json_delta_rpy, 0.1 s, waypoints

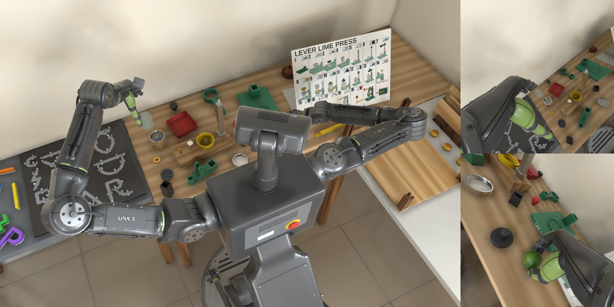R 362 -303 19, 1 -1 -100, 87 50 1, 37, tips 15 20 124, 24 72 126, 6 71 125, -11 43 56, -22 42 51. L 396 227 412, -6 -25 -97, -96 27 0, 96, tips 15 12 123, 21 -106 124, 4 -106 125, -13 -107 122, -28 -104 102. Base. Camera -429 274 1309, 52 -21 -83, -41 -91 -3

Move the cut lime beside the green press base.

{"right": {"position": {"x": 0.1, "y": -0.3, "z": 1.2}, "grip": 0.44, "thumb": {"thumb_x": 0.0, "thumb_y": -4.0, "thumb_z": 0.0}, "index": {"index_x": -1.0, "index_y": 4.0, "index_z": 0.0}, "middle": {"middle_x": 0.0, "middle_y": 4.0, "middle_z": 0.0}, "ring": {"ring_x": 0.7, "ring_y": -0.6, "ring_z": -0.3}, "little": {"little_x": 0.4, "little_y": 0.0, "little_z": 0.0}}, "left": {"position": {"x": -0.1, "y": -0.2, "z": 0.1}}, "base": {"forward": -0.1, "left": -0.1, "turn_left": 0.0}}
